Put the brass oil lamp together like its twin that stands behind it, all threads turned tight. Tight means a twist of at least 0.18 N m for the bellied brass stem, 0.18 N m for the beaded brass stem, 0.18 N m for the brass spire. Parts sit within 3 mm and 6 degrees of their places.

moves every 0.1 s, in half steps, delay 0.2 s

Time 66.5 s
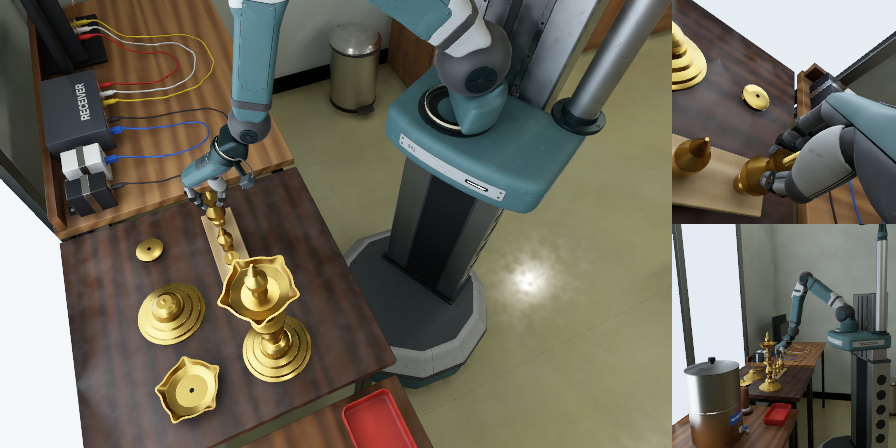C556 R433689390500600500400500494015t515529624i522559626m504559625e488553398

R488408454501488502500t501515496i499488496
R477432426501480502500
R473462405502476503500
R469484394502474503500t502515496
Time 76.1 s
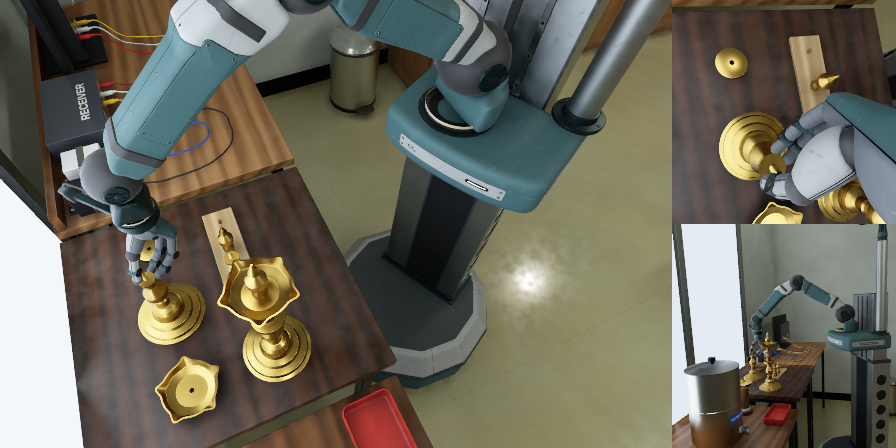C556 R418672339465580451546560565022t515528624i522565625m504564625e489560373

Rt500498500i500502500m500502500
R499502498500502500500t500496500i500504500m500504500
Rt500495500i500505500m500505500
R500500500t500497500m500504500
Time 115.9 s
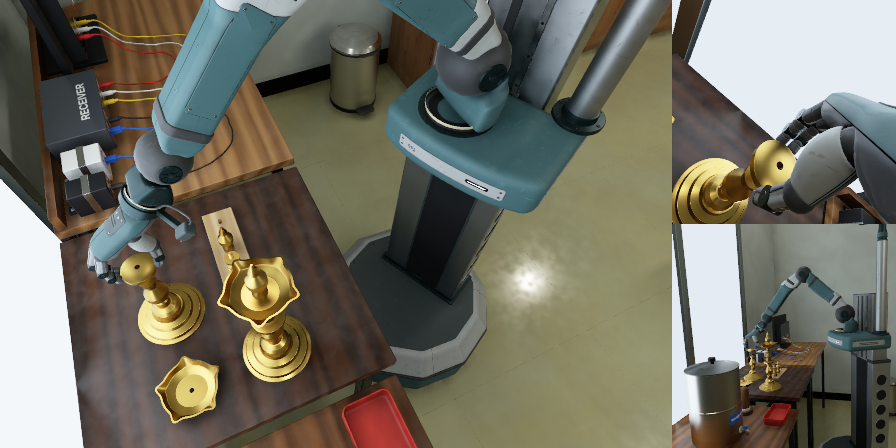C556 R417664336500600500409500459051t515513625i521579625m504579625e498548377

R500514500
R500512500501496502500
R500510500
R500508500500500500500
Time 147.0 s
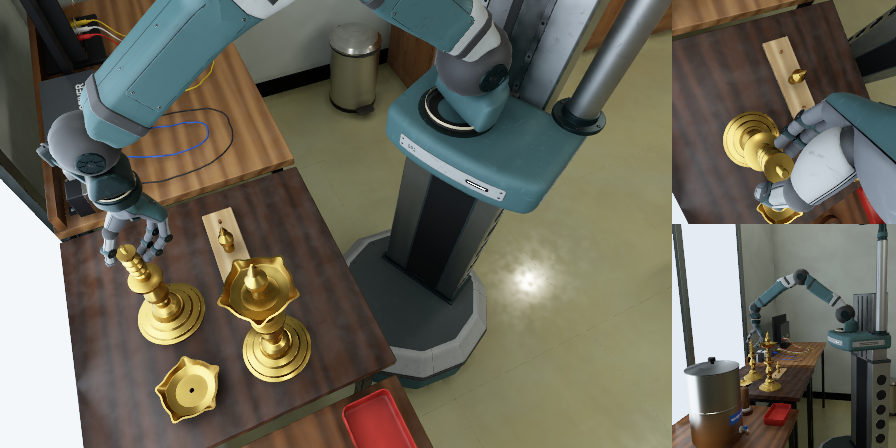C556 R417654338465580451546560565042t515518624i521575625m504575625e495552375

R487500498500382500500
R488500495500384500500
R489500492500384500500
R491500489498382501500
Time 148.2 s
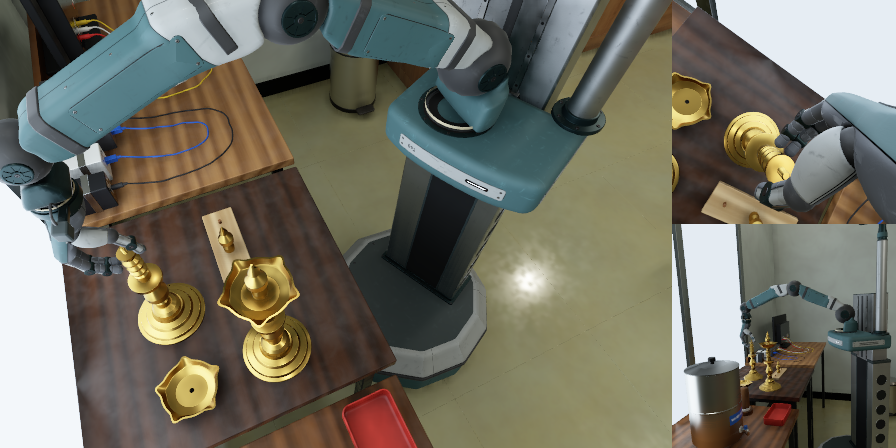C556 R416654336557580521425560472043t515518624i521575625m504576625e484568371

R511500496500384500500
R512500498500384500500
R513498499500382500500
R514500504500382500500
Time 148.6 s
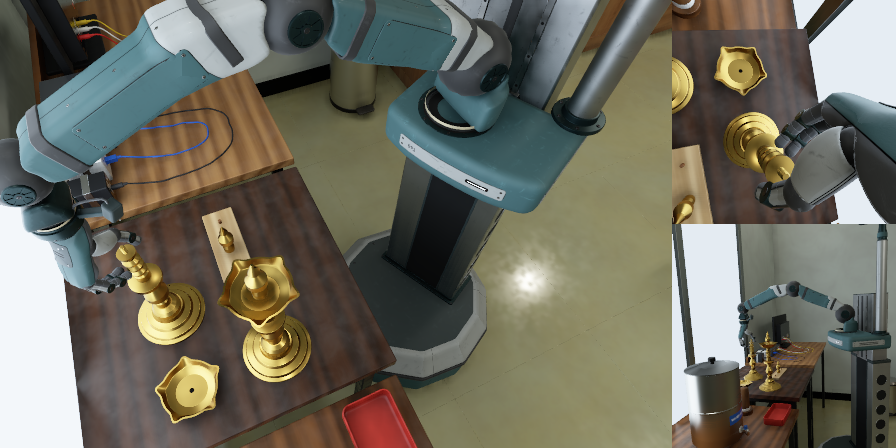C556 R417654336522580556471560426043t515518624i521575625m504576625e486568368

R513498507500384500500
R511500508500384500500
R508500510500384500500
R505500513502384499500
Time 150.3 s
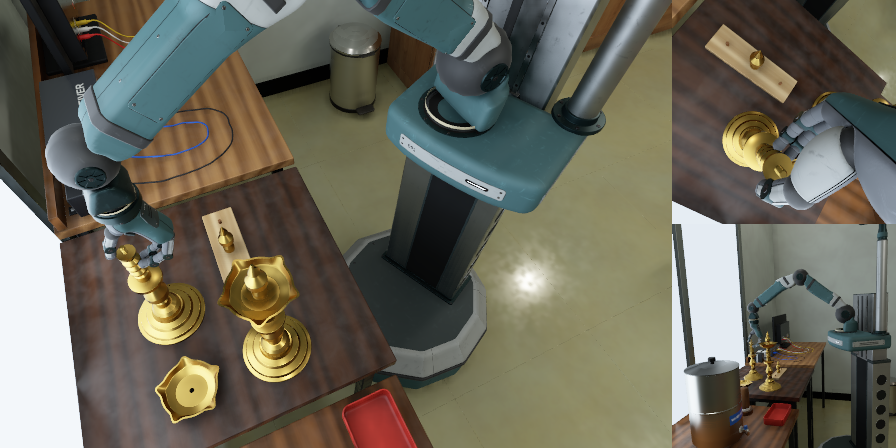C556 R418654337442580483577560522034t515521625i521571626m504569625e496552372

R499502487500612500500m500496499
R498500488500616500500t502508499
R493500488500616500500
R492502490500616500500t502510498
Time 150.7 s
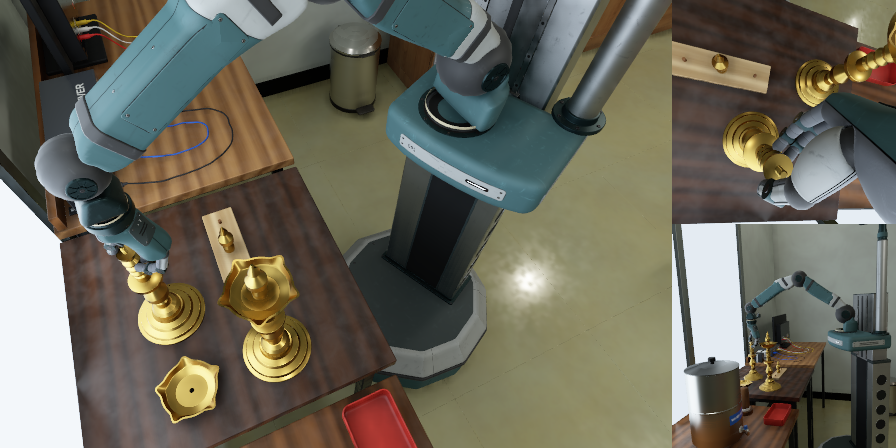C556 R418654337442580515577560480032t514521624i521569625m504568625e495555369

R491502491500618500500t502511498i499494498
R490500494500618500500t502510498
R489500497498616501500t503511498
R488500500499616503500t503512498i500494499
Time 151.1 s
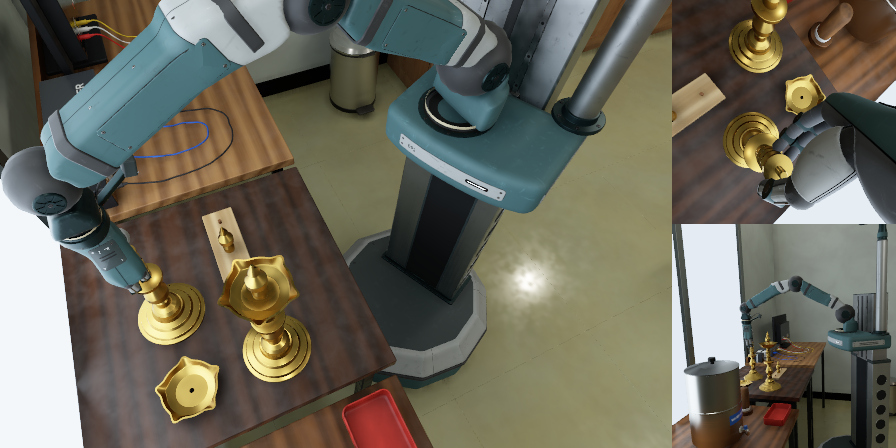C556 R417654336473580554537560429032t514522624i521569625m504567625e490563367

R489500501500616500500
R489502504500616500500
R490502508500616500500t504511498
R493502508500618500500
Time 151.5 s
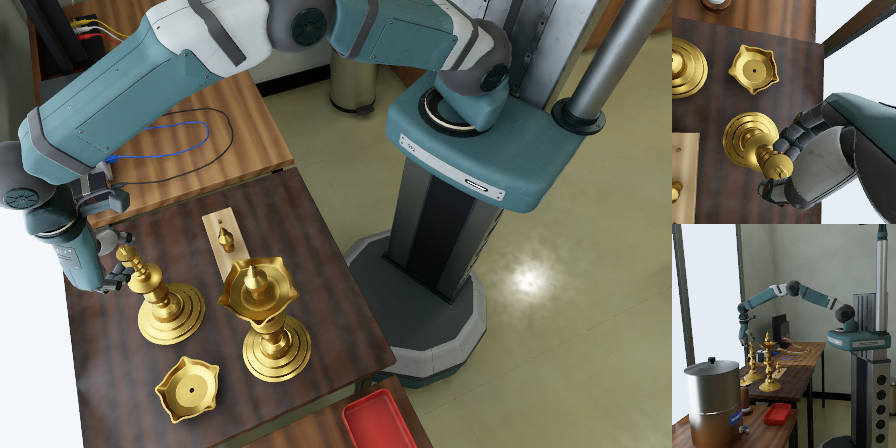C556 R416654336522580556471560426031t514522624i521569625m504567625e486569368

R494502510500618500500
R497500511500616500500
R500500512500616500500
R502502512500616500500
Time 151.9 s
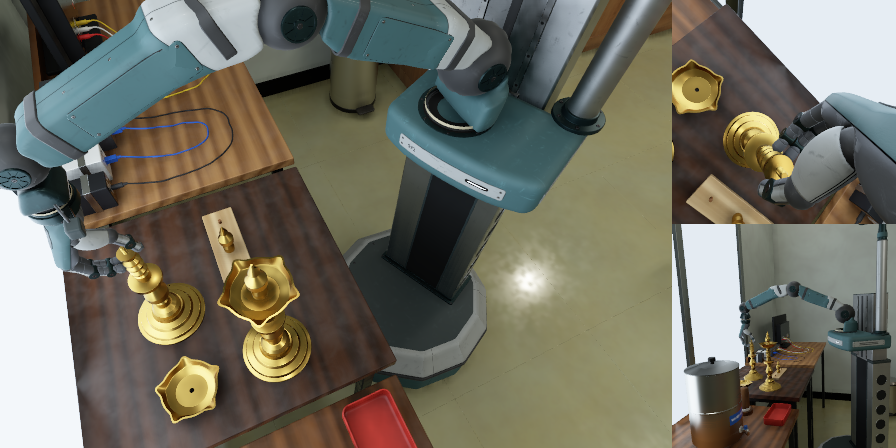C556 R416654336557580521425560473031t514522624i521568625m504567625e484569371

R506502510500616500500
R508502510500618500500
R509502509500618500500
R513502507500616500500
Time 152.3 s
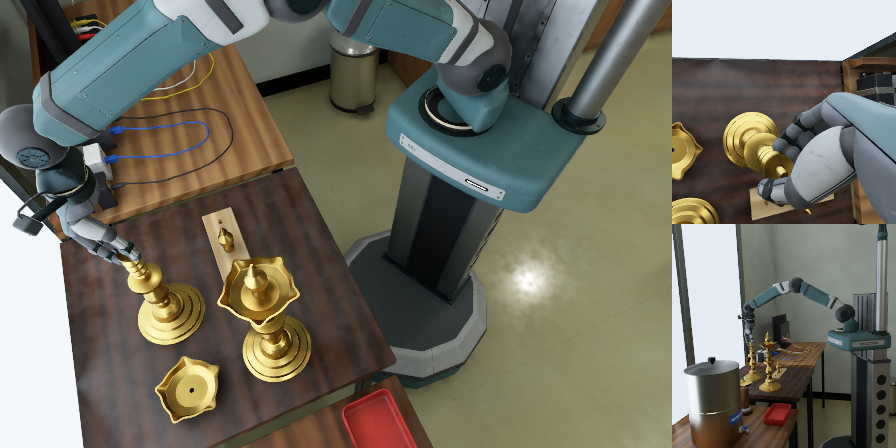C556 R415654337553580472430560538031t514522624i521568625m504568625e487562375

R514502504500616500500
R514502501500616500500
R514502497500616500500
R513502495500618500500
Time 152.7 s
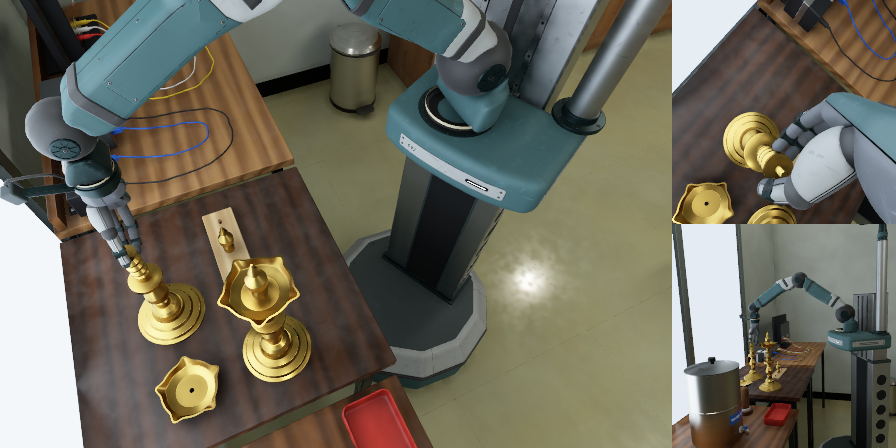C556 R416654338514580441481560578031t514522624i521569625m504568625e492555377

R512502493500618500500
R511502491500610500500t503508499i499495499m500497500
R507502492500572500500t501503500i500498500m500499500
R502502495500530500500t500499500i500501500m500501500
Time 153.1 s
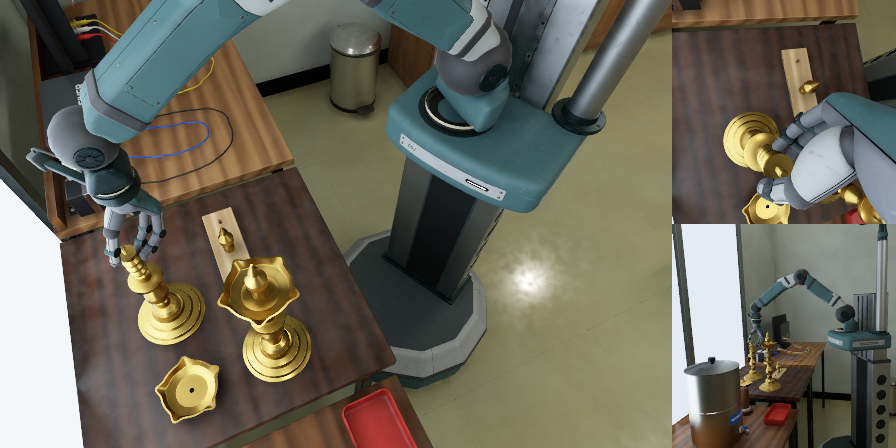C556 R417654338465580451546561565031t515522624i521569625m504568625e496552375

Rt499497500i500503500m500504500
Rt499495500i500505500m500505500
Rm500504500
Rt500498500
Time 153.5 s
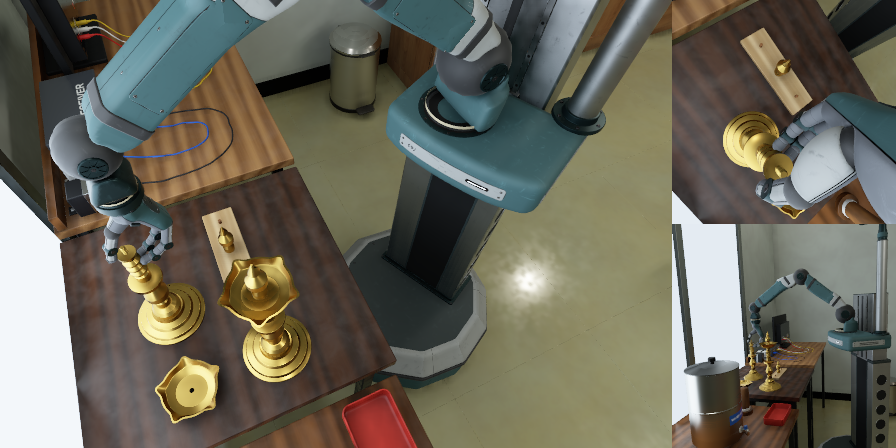C556 R417654338451580465565560546035t515520625i522571625m504569625e496552374

Ri500501500m500502500
Rt500501500m500502500
R499500503500476500500
R494500506500430500500
R490498508500396500500
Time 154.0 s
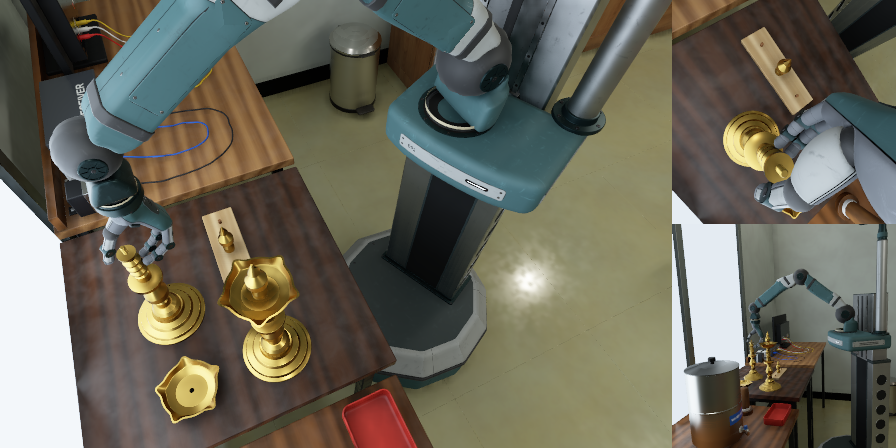C556 R417654337451580465564561547043t515517625i522575626m504574625e496552374

R487500505500384500500
R488500502500382500500
R487500498500384500500
R488500495500384500500
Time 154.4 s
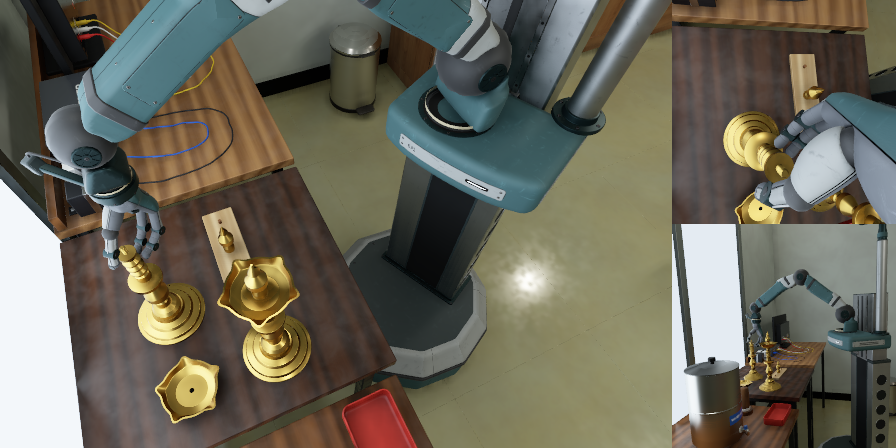C556 R417654338482580442524560576042t515518625i522575626m504575625e494552376

R488500495500382500500
R492500493500382500500
R492500490500384500500
R495500487500384500500
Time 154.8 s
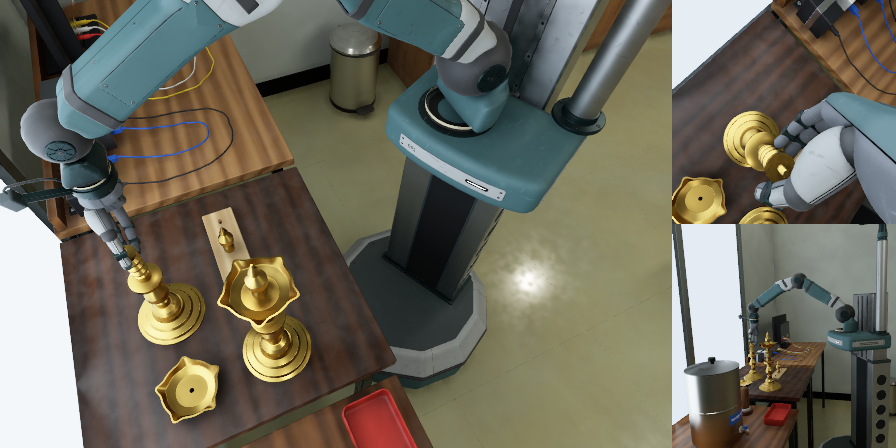C556 R416654337532580449459560568042t515518625i522575626m504575625e490558376

R497500486498382501500
R499500487498382501500
R503500489500384500500
R506500490500384500500
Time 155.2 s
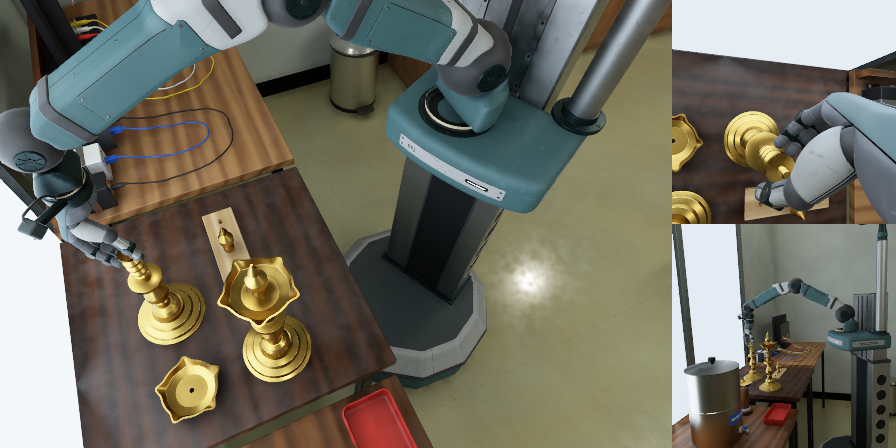C556 R416654336560580490421560514042t515518625i522575626m504575625e485565374

R508500489500384500500
R510500490500382500500
R512500493500382500500
R512500498500384500500
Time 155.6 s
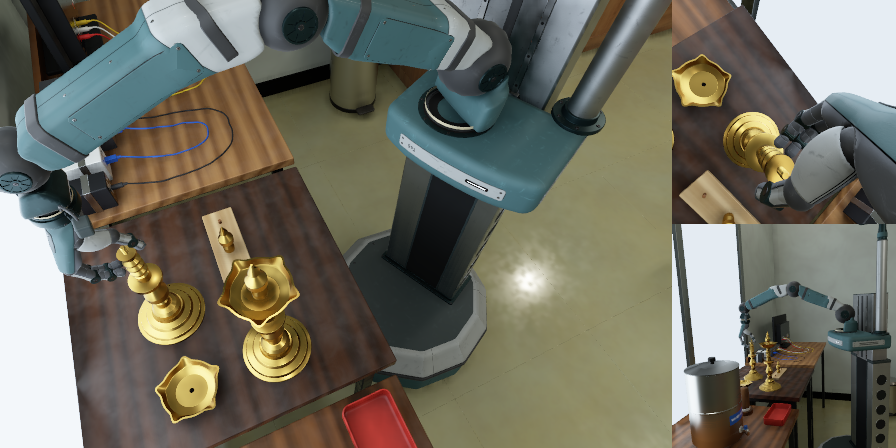C556 R416654336547580537438560450042t515518625i522575626m504575625e485569370

R513498499500384500500
R514498501500382500500
R512500505500384500500
R510500506500384500500
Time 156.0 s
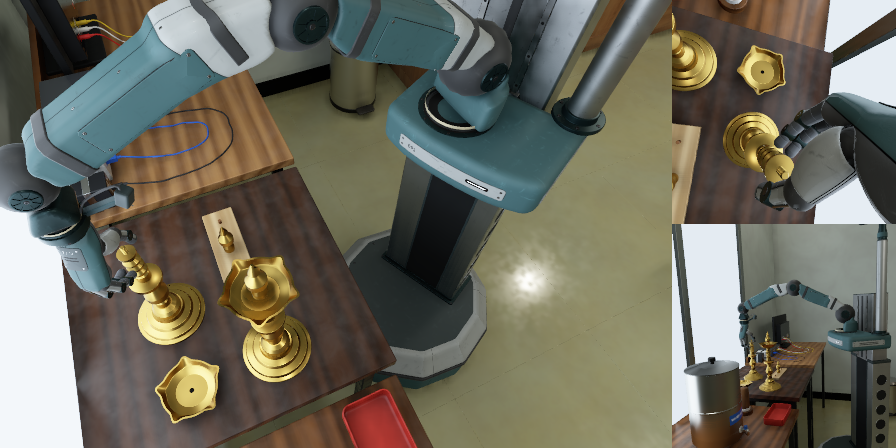C556 R417654336503580560496560420042t515518625i522575626m504575625e488566367

R509500509500382500500
R508498510500382500500
R505500513502384499500
R502500512502384499500t501504500i499498500m500499500
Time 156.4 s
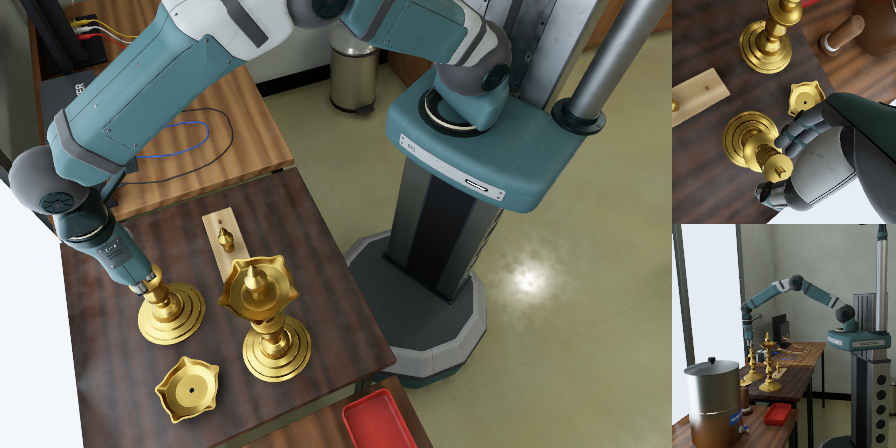C556 R418654336456580542557560444042t515518625i522575626m504575625e492559368

R501500513500384500500t501508498i499495499m500498499
R499498510500408500500t500506500i500495500m500495500
R498500505500454500500t500499500i500495500
R500502500500486500500i500501500m500496500
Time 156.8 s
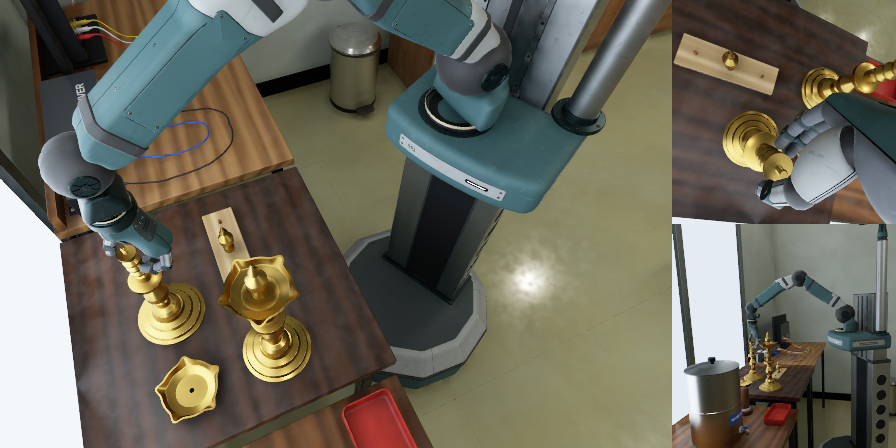C556 R417654337440580495579560506038t515521624i521573625m504574625e496553371

Rm500495500
Rm500495500
Rm500495500
Rt500507499i500497499m500499499
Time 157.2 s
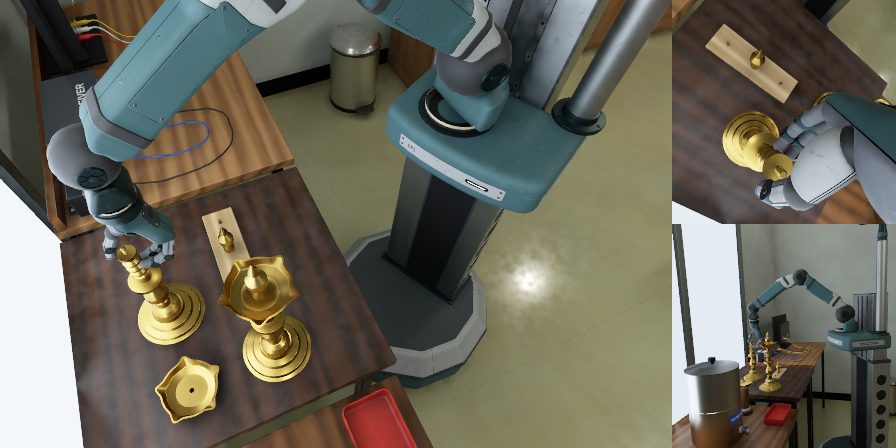C556 R418654337442580483576561523035t516520624i521572625m504569625e496552372

Rt500513498i500492499m500498499
hold
Rt501514497i500492499m501495498
R501500497500526500500t501516496i500491498
R501500493500572500500t501517496i499490498m500494498
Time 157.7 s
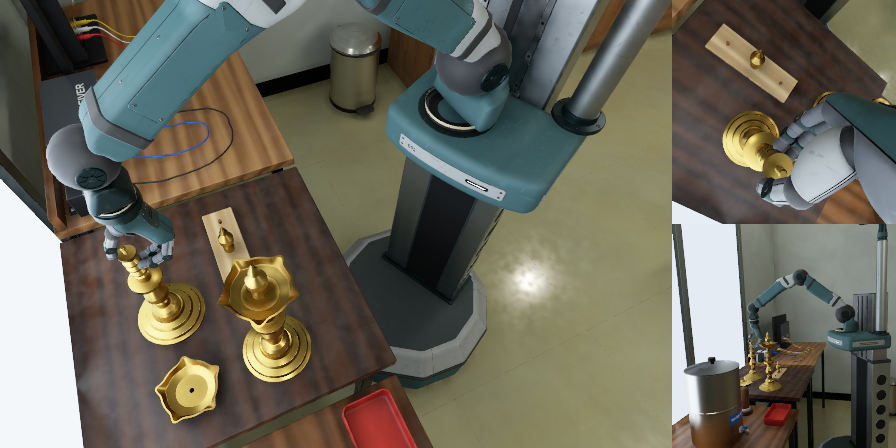C556 R418654337442580483576560523032t515522624i521570625m504567625e496552372

R500500488500606500500t502518495i499490497
R498500488500618500500m500494498
R495500487500618500500t503517496m501495498
R493500488500618500500t503519495i499489497m501494498
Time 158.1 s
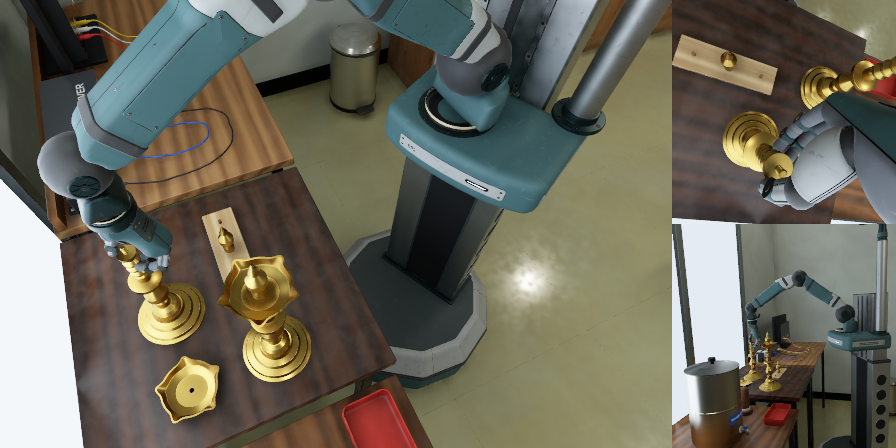C556 R418654337441580509579560488030t514523624i521569625m504567625e495555370

R492500490500620500500t503518496i499490498
R490500494498620501500
R488500495499620503500t503521494i500489497
R487502498500620500500t504523493i500487496m500493497
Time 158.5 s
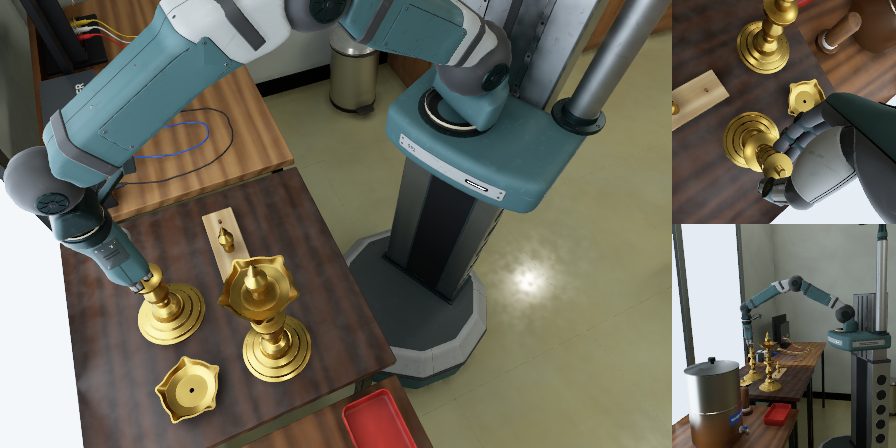C556 R417654336469580551542560432030t515523624i521569625m504567625e491562367

R489502501500618500500t504525493i499486496
R489500504500618500500i499487496
R490500506499620503500t506525493
R491502509499620503500
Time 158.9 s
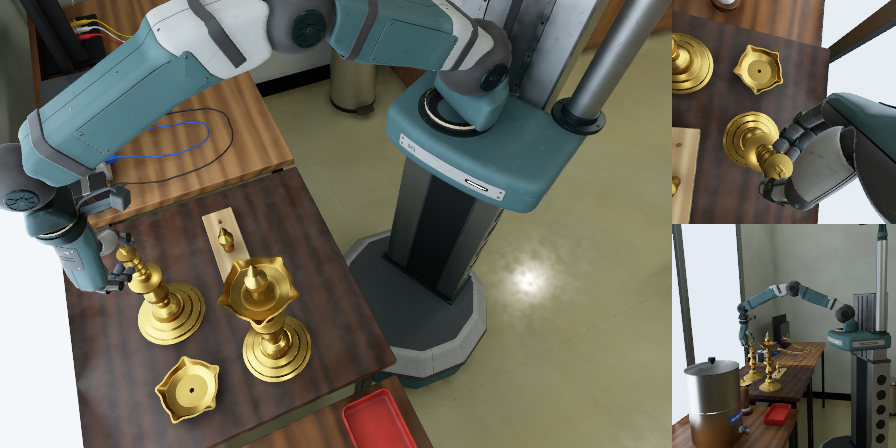C556 R416654336519580557476560424029t513523624i521568625m504567624e486569367

R493502508500596500500t504513498i499494499m500496499
R497502504500552500500t501500500i499500500m500500501
R501502502500518500500t501498500i500502500m500502500
Rt502496500i500505500m500505500
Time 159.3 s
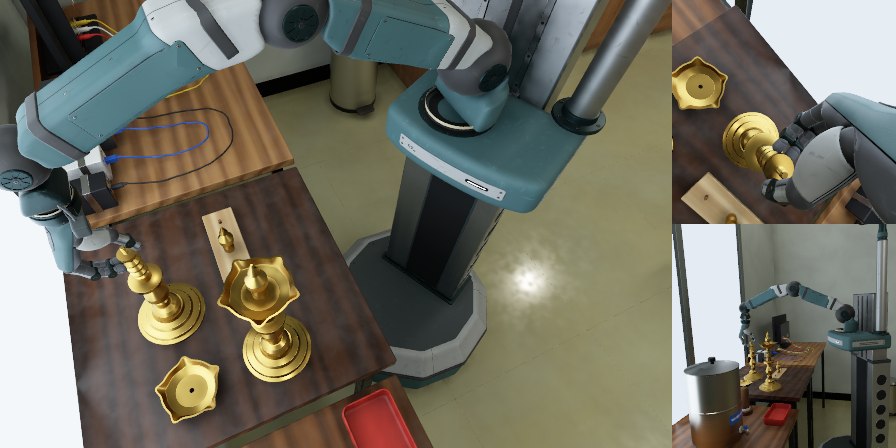C556 R416654336554580527428560465029t510523624i521568624m504567624e484569371

Rt502494500i500509500m500509500
R500500500t503494500i500509500m501510500
Rt503497500i500504500m501506500
Rt502500500m500501500
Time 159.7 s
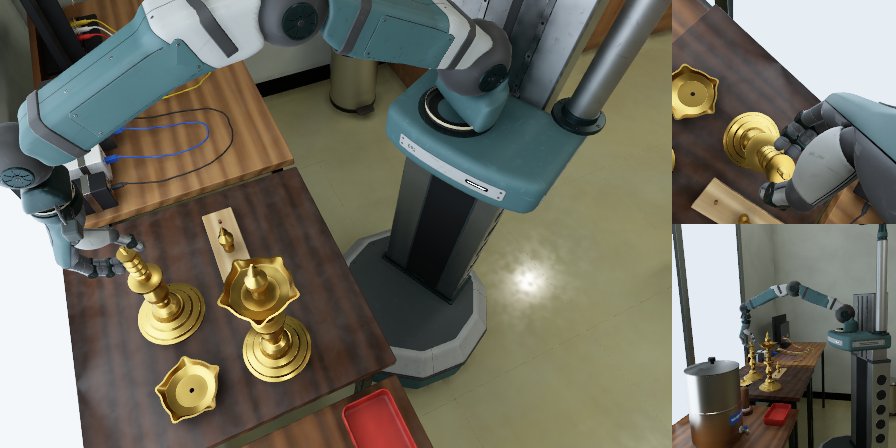C556 R416654336556580522426560470039t512519624i521573625m503572625e484568371

R499484498t501514501i500489501m500489501
R498456497500502500500i500489501
R491462484500512500500t501512500i500489500m500488500
R482506467500524500500t501505498i500497499m500497499
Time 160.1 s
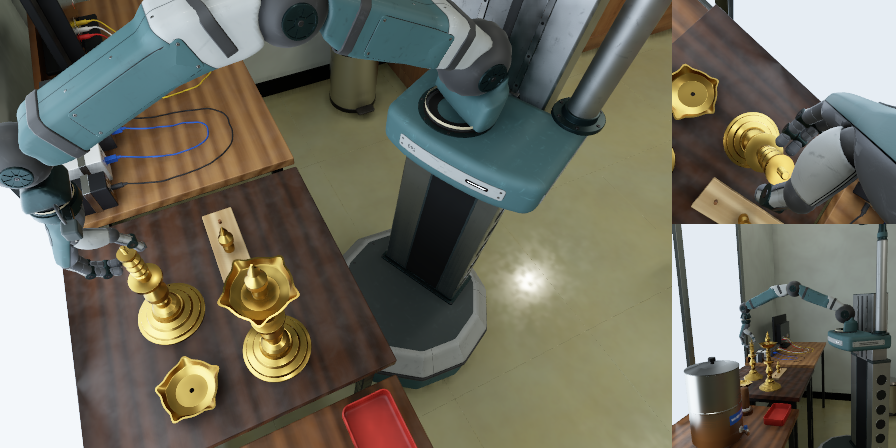C556 R416653336556580522426560470042t514519624i521575625m504575625e485568371

R477552454500534500500t501505498i500497499m500498499
R475570450500536500500t500506498i500496499m500497499
R480570452500536500500t500506499i500495499
R487572452500536500500t500498500i500501500m500499500
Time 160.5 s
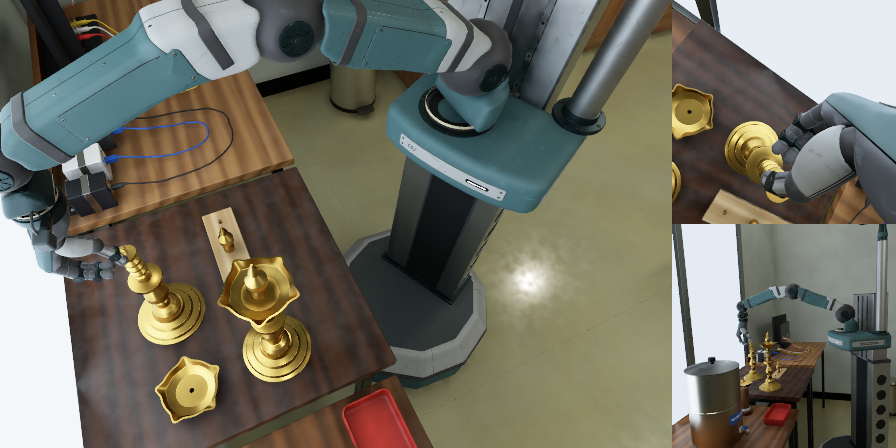C556 R413653330559580513422560482020t516531623i521565625m504566625e482575368

R499574453500536500500t501506498i500496499m500498499
R509576454498536501500t500498501i500502501m500500501
R521576456499536503500t500505500i500497500m500498500
R533578457500536500500t501509497i499494498m500496499
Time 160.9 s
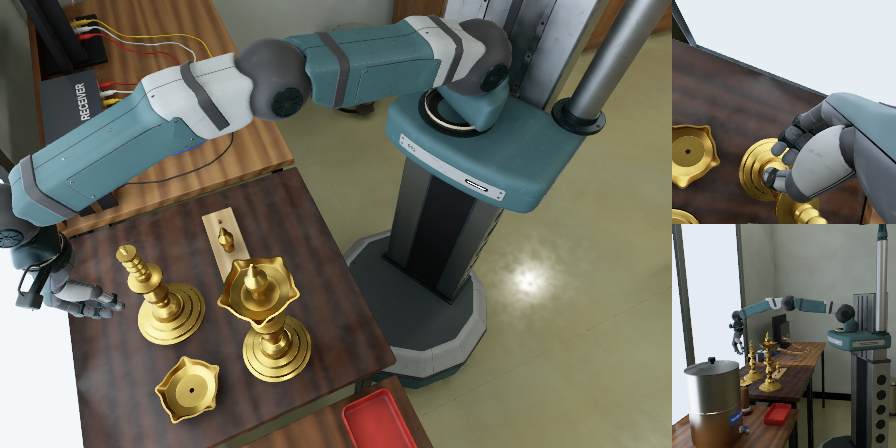C556 R410668319561579498421561503013t516535622i521562624m504563624e479591363

R543578458500536500500t499494502i500501501m500501501
R548580459500536500500m500502501
R541570466498528501500t499490503
R523560480498518501500
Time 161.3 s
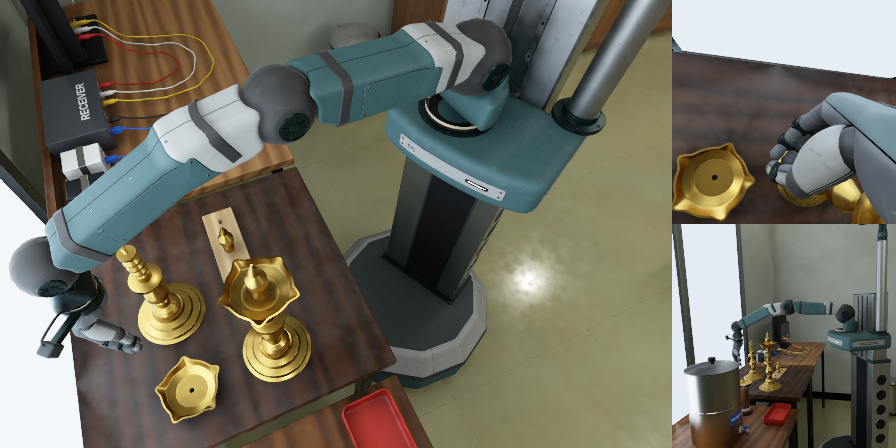C556 R416685309558580482424561524005t516540622i521558624m504561624e481596358

R510540492t500499500i500501500
R503518498500502500500
hold
hold
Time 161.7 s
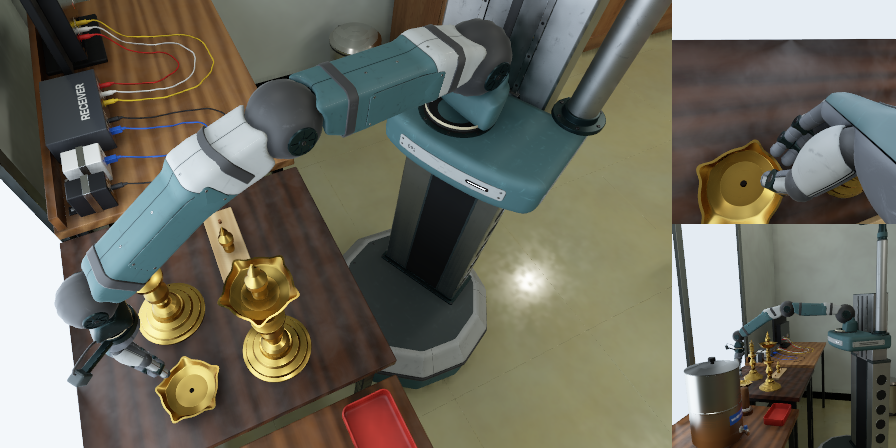C556 R422697304554580474428560535018t515531625i521563625m504563625e482599355

hold
R498516501
R498532501
R501540502
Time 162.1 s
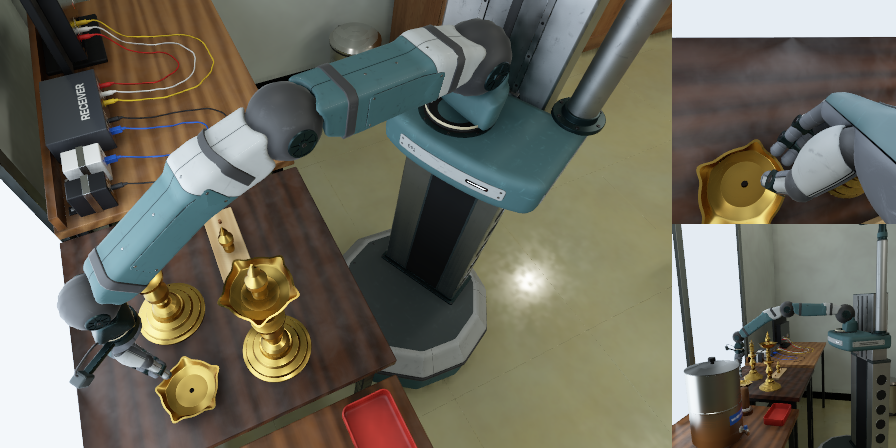C556 R422698304554580474428560535018t515531625i521563625m504563625e483599355

R500536500
R500530500
R500522500
R500512500
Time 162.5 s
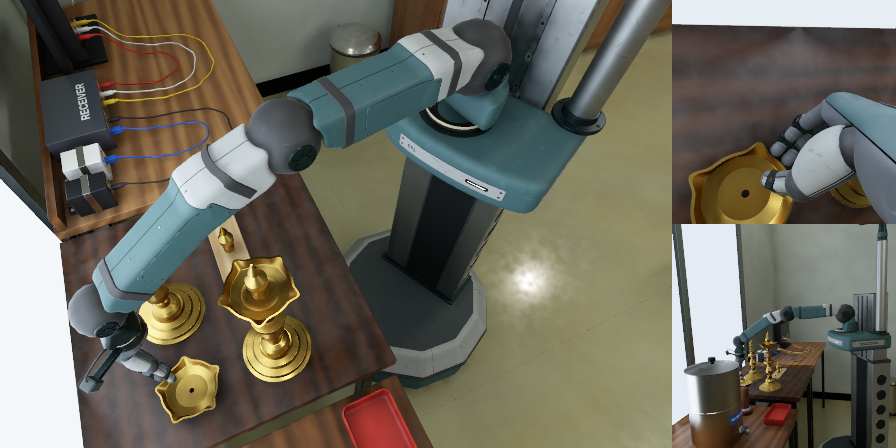C556 R422706304554580474428560535018t515531625i521563625m504563625e482605355

hold
Rm500501500
Rt500506500i500495500m500495500
hold
Rt500506500i500494500m500495500
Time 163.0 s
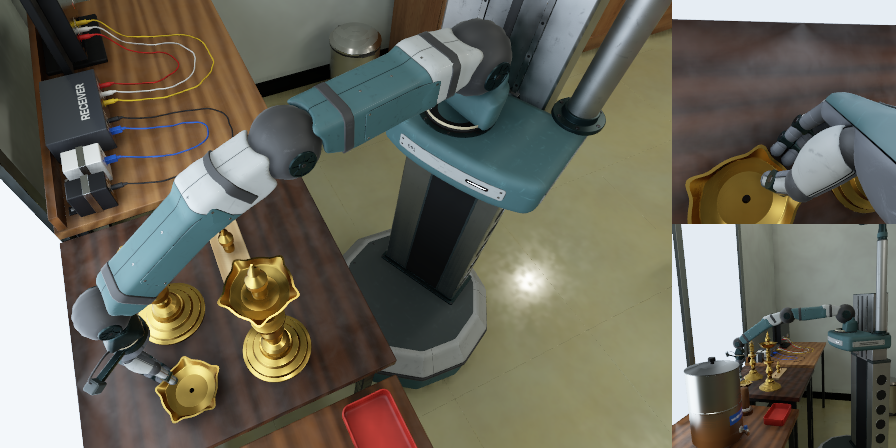C556 R422708304554580474428560535018t515531625i521563625m504563625e482608355

Rt500505500i500494500m500495500
Rt500505500i500494500m500495500
Rt500505500i500494500m500495500
Rt500505498i500496498m500498499
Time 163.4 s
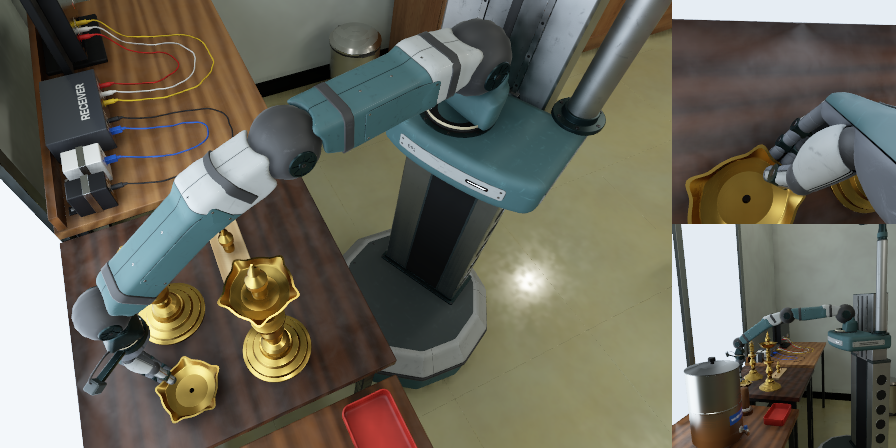C556 R422708304554580474428560535005t515537625i521557626m504557625e482608354

Rt502516493i499490495m500495497
Rt503527487i498484491m501492495
Rt504529486i498482491m501491495
hold
